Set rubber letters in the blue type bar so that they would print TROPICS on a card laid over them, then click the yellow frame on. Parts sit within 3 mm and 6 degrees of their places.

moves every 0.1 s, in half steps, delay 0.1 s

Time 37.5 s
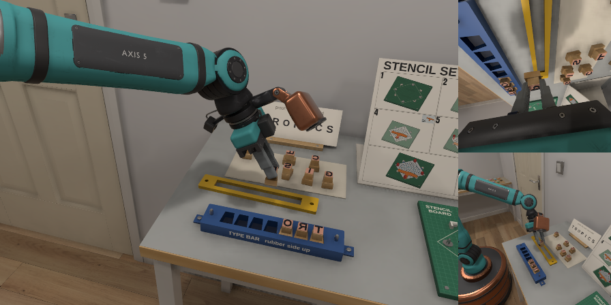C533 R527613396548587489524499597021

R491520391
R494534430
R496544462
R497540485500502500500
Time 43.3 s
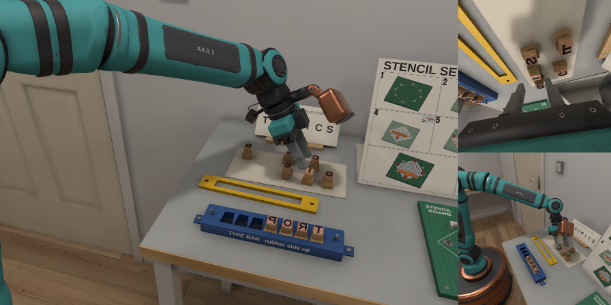C533 R549621424547586482536500593041

hold
hold
hold
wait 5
R506510494
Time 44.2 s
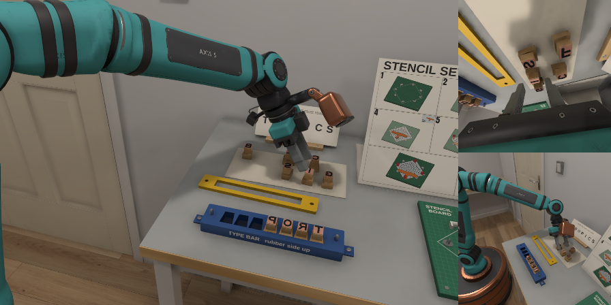C533 R549622424547586482535500594041

R513522491
R518532491
R518532491
hold
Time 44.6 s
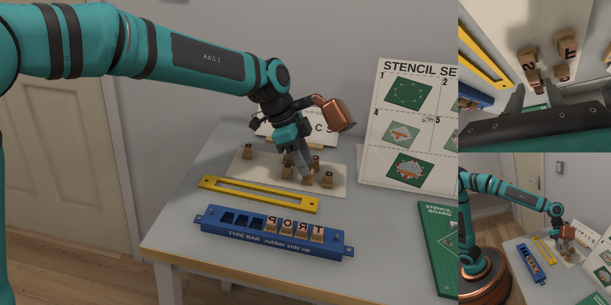C533 R551627423547586482535500594041

R504510495
hold
R499500498500500500460
hold
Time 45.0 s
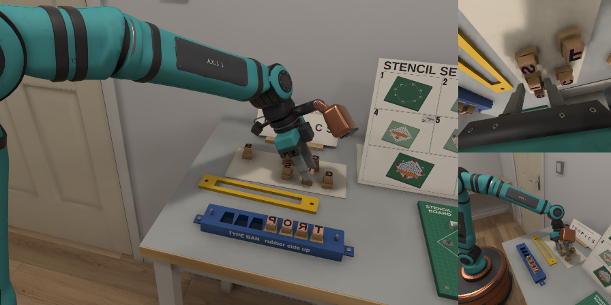C533 R552628422547586482535500594040

hold
hold
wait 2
R499474498
R499450498
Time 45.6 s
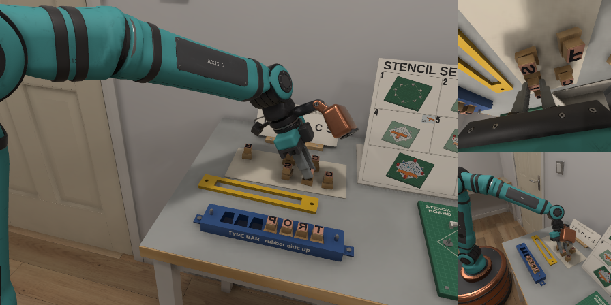C533 R552628422547586482535500594021

R496422493
R488412486
R472426465500498500500
R454448442500496500500
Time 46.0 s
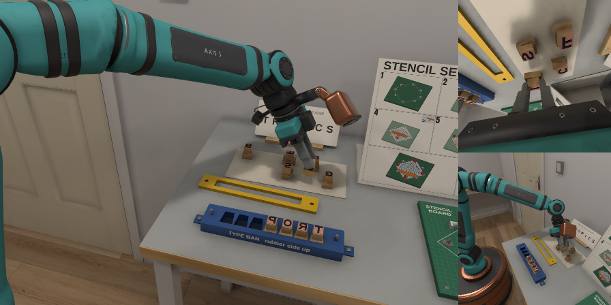C533 R551616421547586482535500594021

R432472415500496500500
R416486397500494500500
R405492385500494500500
R402496380500494500500
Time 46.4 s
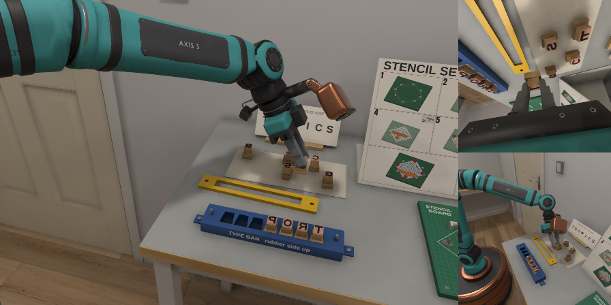C533 R539613406548586484532500595021

R402498380500494500500
R404500384500494500500
R416510397501494502500
R429522415
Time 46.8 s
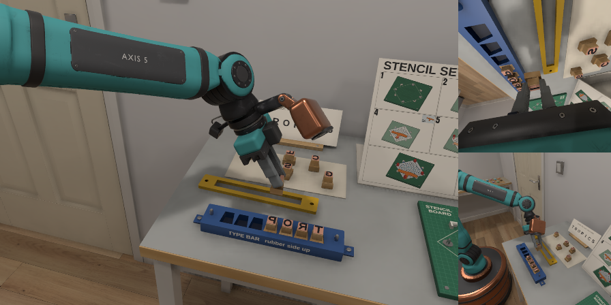C533 R526613390548586486529500596021

R454536444
R475544469
R490540488
R495530496
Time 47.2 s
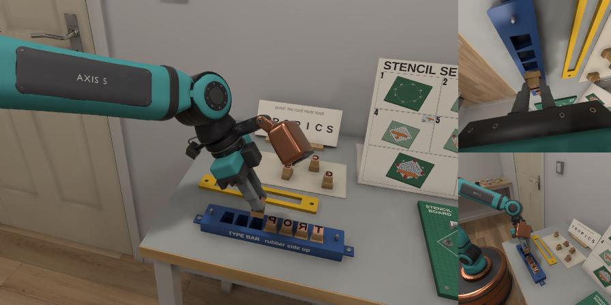C533 R518618381548587487528499596021

hold
hold
R499500498
hold
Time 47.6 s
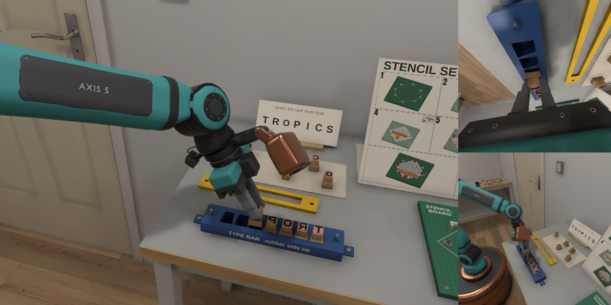C533 R518622381548587486528500596021

hold
hold
R498498501
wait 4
R498500501
R498502501
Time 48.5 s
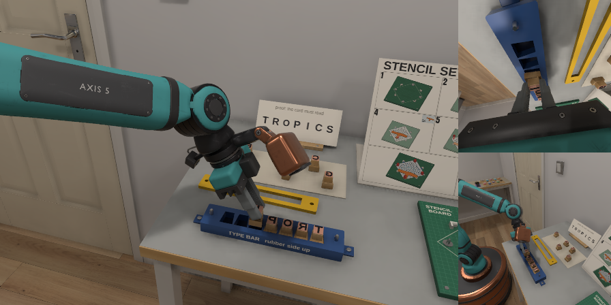C533 R518622381548587486528500596021

R498506501
R500510500
R499512498
R499514498
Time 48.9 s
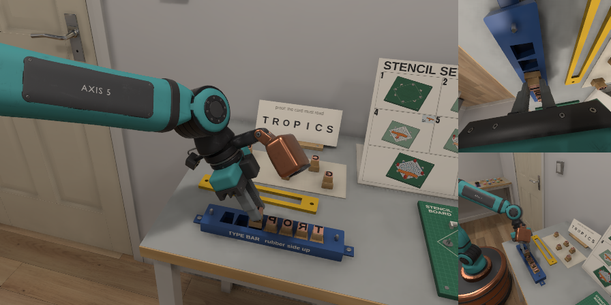C533 R518623381548587486528500596021

R497514499
R497514499
R498514501
R498512501
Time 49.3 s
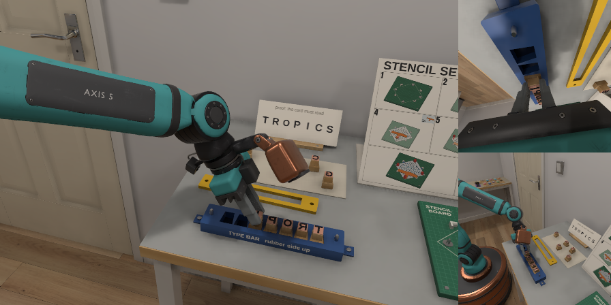C533 R518626381548587486528500596021

R498510501
hold
R500502500502498499500
hold
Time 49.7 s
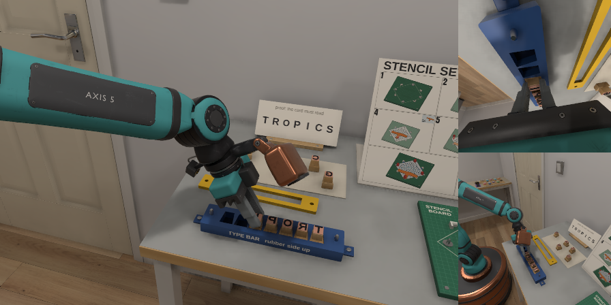C533 R518627381548587486528500596021

hold
hold
R499498498500500500500
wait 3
R497498499500500500520
hold
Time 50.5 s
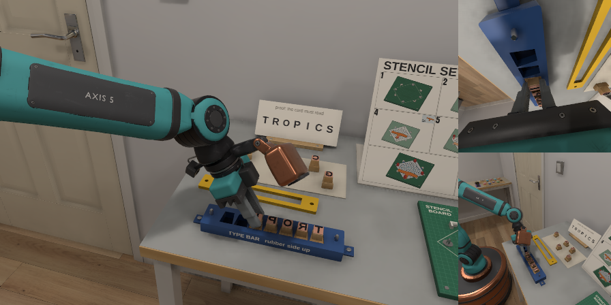C533 R518627381548587487527500596027

hold
hold
R500494500
R500476500
R502456503
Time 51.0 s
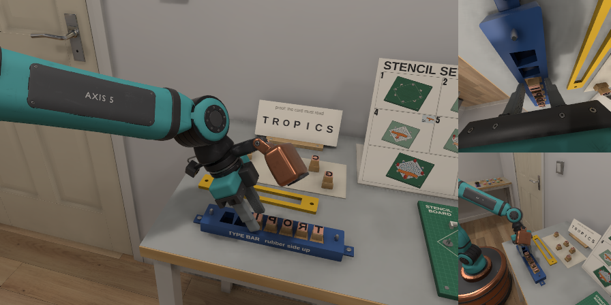C533 R518626381548587486527500596041

R512446518
R524446540
R545464571
R563478595
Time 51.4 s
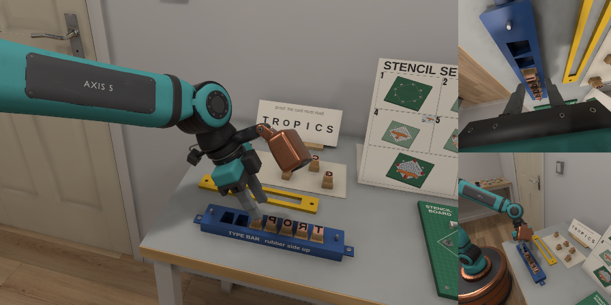C533 R522619386548587487527500596041

R576492615499498498500
R581496624
R582498628
R582498628501498497500
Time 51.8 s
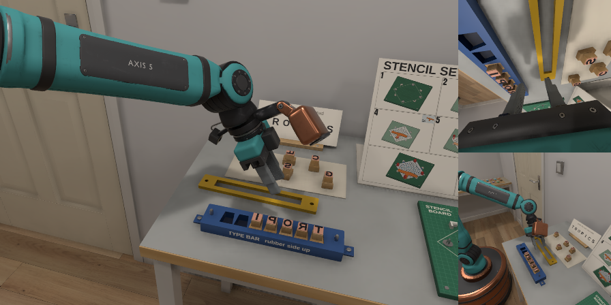C533 R533618403548586486527500596041

R582498628
R583498625
R578498619
R569502605502498499500
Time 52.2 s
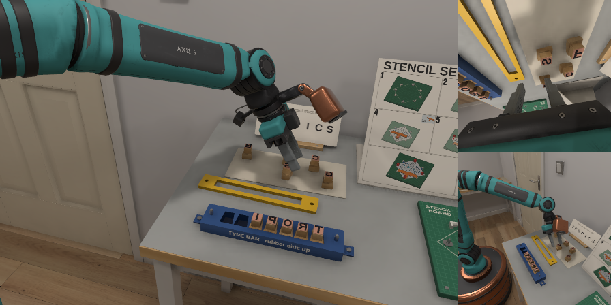C533 R546618423549586486526500597041

R553510580
R535520553
R519522528
R509518513
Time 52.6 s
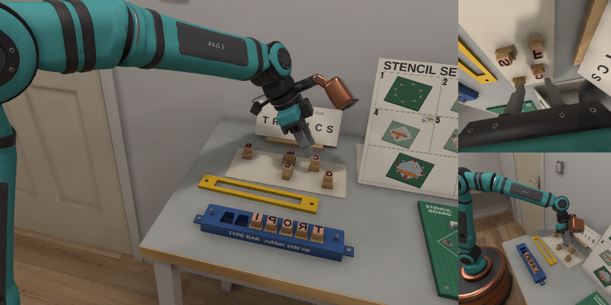C533 R554620436549586487526500597041

R502510503
hold
hold
hold
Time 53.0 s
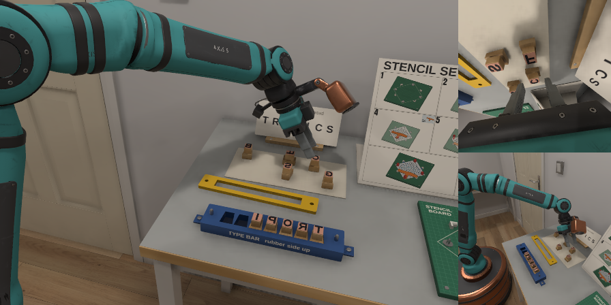C533 R555622438550586487525500597041

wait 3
R499496496
hold
hold
R499496498
hold
hold
R507510496499498498500
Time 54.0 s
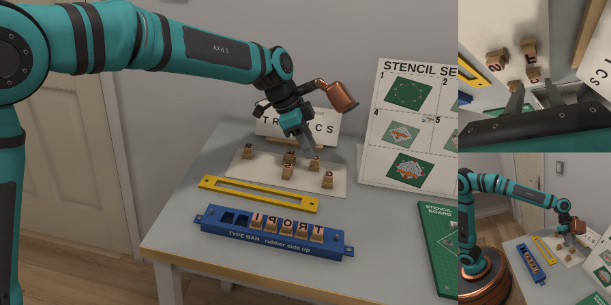C533 R555622437550586487525500597041

R513522494
R517532493
R517532493
R511522495
